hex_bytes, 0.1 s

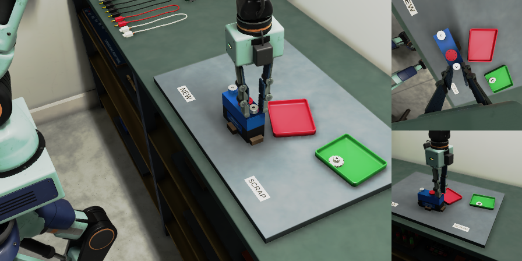R 73 643 786, 1 100 0, 96 -1 29, 26. Base. Camera 761, -5 67 74, 100 7 0

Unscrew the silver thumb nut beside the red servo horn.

8057F37FC7FD7FEABFCED800800800
